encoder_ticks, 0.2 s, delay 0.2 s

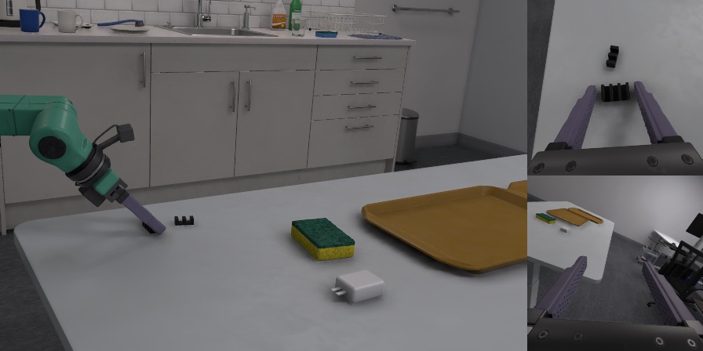R joints -36 14 66 115 -57 84 -92, 299 -352 255, 81 58 -7, 57 -76 31, 80. L joints -52 29 45 124 -148 50 27, 333 465 16, 57 40 -72, 57 -82 0, 54. Torso joints 686. Camera 571 -511 426, -5 95 -30, 100 7 6
1642,2203,2795,3355,1404,3001,1004,80,1456,2378,2560,3455,361,2616,2359,54,686

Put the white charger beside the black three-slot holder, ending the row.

1643,2203,2793,3356,1403,3000,1004,80,1569,2455,2547,3495,349,2779,2413,71,686
